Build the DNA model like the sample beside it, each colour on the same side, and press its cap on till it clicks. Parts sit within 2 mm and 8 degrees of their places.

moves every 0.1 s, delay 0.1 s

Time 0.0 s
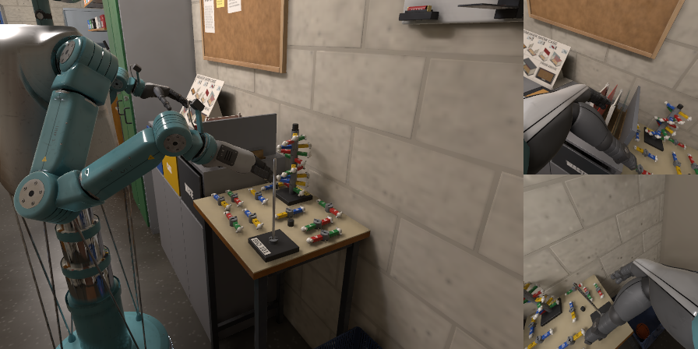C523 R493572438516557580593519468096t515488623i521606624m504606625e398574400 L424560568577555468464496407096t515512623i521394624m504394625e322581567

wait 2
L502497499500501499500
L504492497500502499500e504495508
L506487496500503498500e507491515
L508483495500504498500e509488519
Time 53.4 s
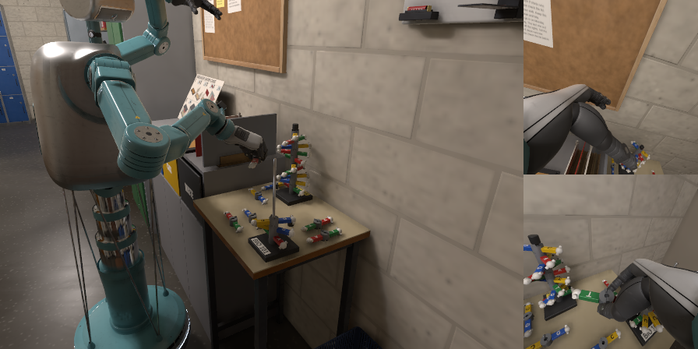C523 R501585498526582552589500455013t515527624i515565625m506545564e441552416 L453481588565555448439497421096t515512623i521394624m504394625e388506641

R515472456499518500500
R512472455500518500500
R508474454500519500500
R505476453499519500500
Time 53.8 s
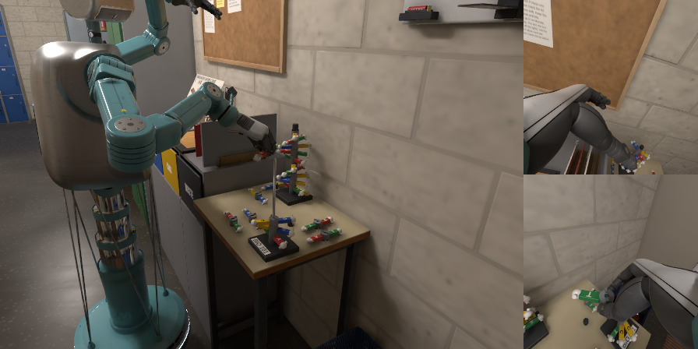C523 R507573479538582543574501433013t515527624i515565625m506545564e435551413 L453481588565555448439497421096t515512623i521394624m504394625e388506641

R502482456499517500500
R501488461499514500500e486512499
R500494468499509500500e485511499
R500499476e484510499
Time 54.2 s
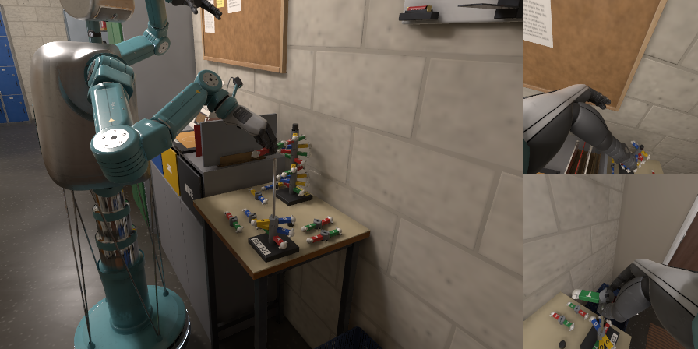C523 R508567462546582534560500420013t515527624i515565625m506545564e429556413 L453481588565555448439497421096t515512623i521394624m504394625e388506641

R500501486e489507499
Re496502499
hold
hold
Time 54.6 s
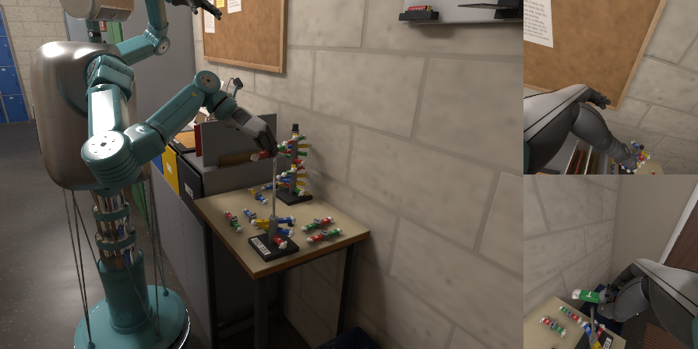C523 R508567459546582534559500419013t515527624i515565625m506545564e426558412 L453481588565555448439497421096t515512623i521394624m504394625e388506641

R505501509500501499500
R509502516
R509503515499501500500
R506503510499501500500
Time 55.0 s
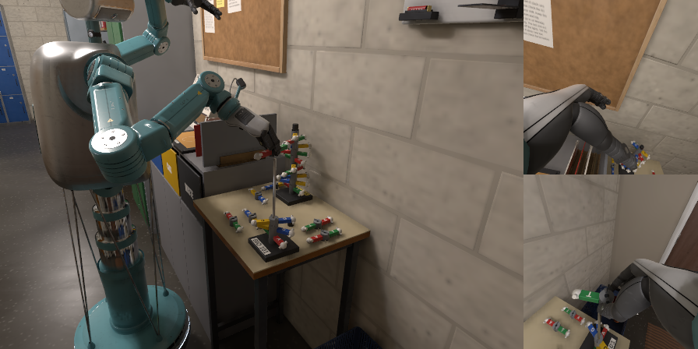C523 R511568463547582533558499419013t515527624i515565625m506545564e432554413 L453481588565555448439497421096t515512623i521394624m504394625e388506641

R502504505
R500505502
R500507500
R500508500
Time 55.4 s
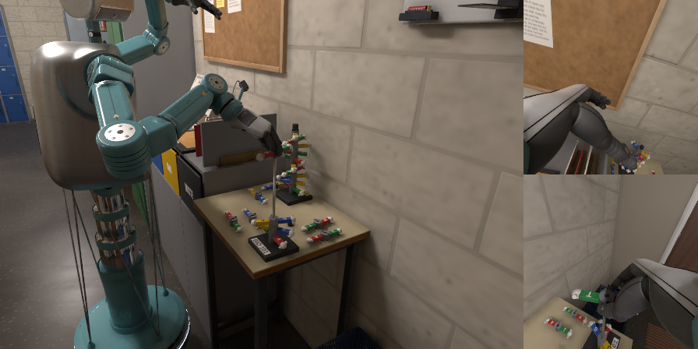C523 R511570465547582532558499418013t515527624i515565625m506545564e433553413 L453481588565555448439497421096t515512623i521394624m504394625e388506641

R500508500
R500509500
R500520500e494503499
R500532500e491506499
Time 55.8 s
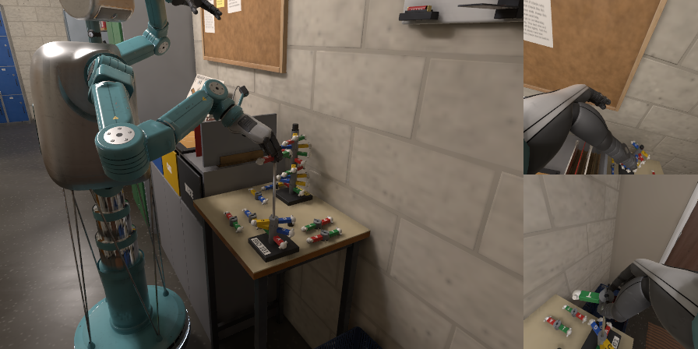C523 R511576465547582532558499418013t515527624i515566625m506545564e432554413 L453481588565555448439497421096t515512623i521394624m504394625e388506641

R500542500e489510500
R500547500e490512502
R500549500e491514504
R500549500e492516506
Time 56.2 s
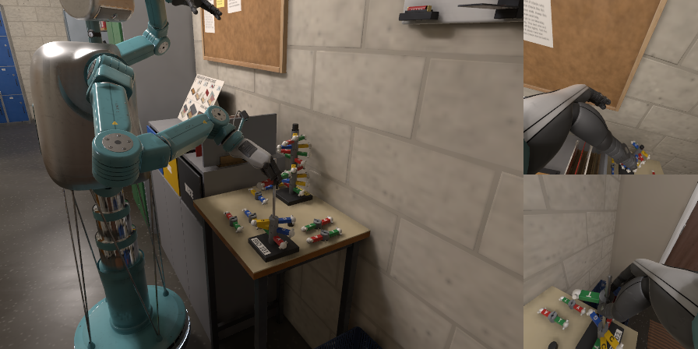C523 R511595465547582532558499418013t515527624i515565625m506545564e428559414 L453481588565555448439497421096t515512623i521394624m504394625e388506641

R500549500e492518508
R500547500e493519509
R500534501e495515508
R500520501e497509505
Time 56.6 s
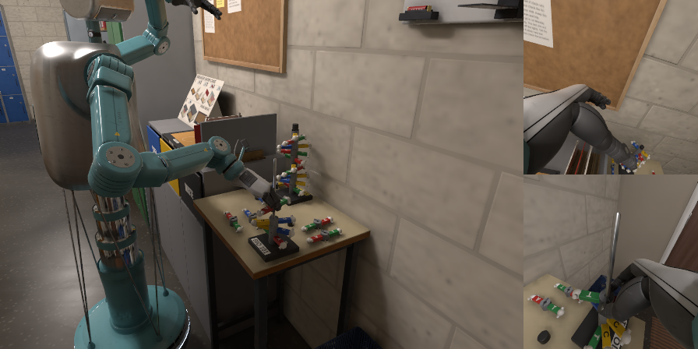C523 R511614465547582532558499418013t515527624i515566625m506545564e425567417 L453481588565555448439497421096t515512623i521394624m504394625e388506641

R500510500
R500508500
R500505500
hold
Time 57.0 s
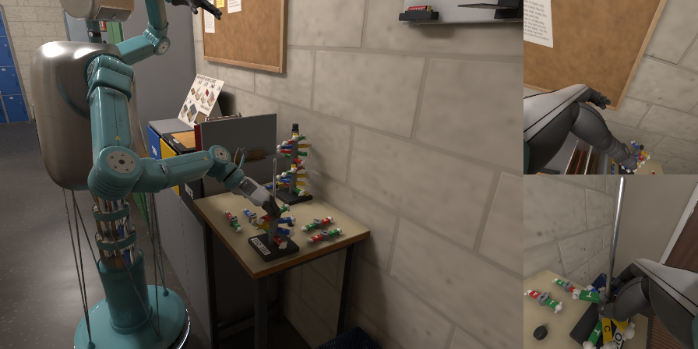C523 R511617465547582532558499418013t515528624i515566625m506545564e424568418 L453481588565555448439497421096t515512623i521394624m504394625e388506641

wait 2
R500500500t501504499i501496499
Rt499500500i500500501
Rt500499500i500501500
Rt500498500i500501500
R500500500t500498500i500502499
R499498500t500497500i500503500
R495490499t500492500i500508500m500499504
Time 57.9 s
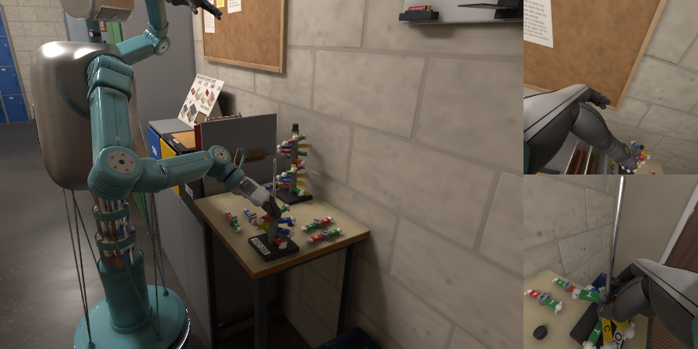C523 R511617465547582532558499418016t515525624i515568625m506545564e424568418 L453481588565555448439497421096t515512623i521394624m504394625e388506641

R489481499t500489500i500511500m500499507
R478475505500498500500t500491500m500499507e492486489
R469475514500496500500m500500506e490488490
R469485527500490500500i500501500e493494495
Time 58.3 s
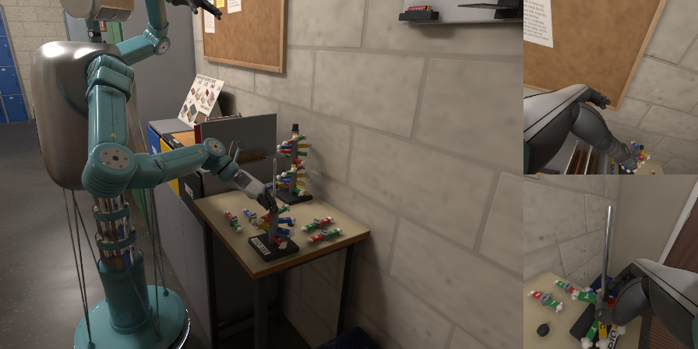C523 R504609466547582533559499419031t515515624i515579626m506544571e420563414 L453481588565555448439497421096t515512623i521394624m504394625e388506641

R474497538500485500500
R481506544500483500500m500500501e507506506
R487510547501483500500e512511510
R491512549501483500500e513517515
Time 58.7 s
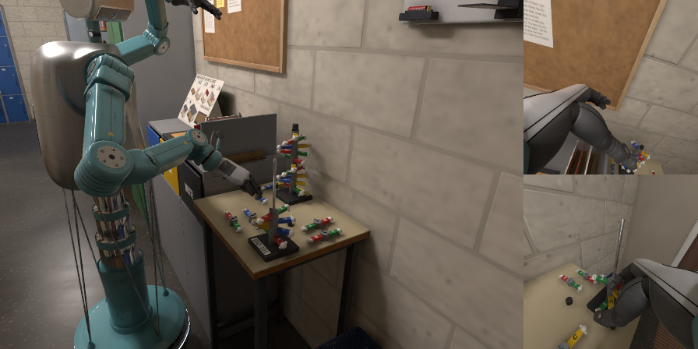C523 R494608483539582542575498433032t515514624i515579626m506544574e422566416 L453481588565555448439497421096t515512623i521394624m504394625e388506641

R494513550501483501500
R499514549500482501500
R503516548500482501500
R507518547501482500500
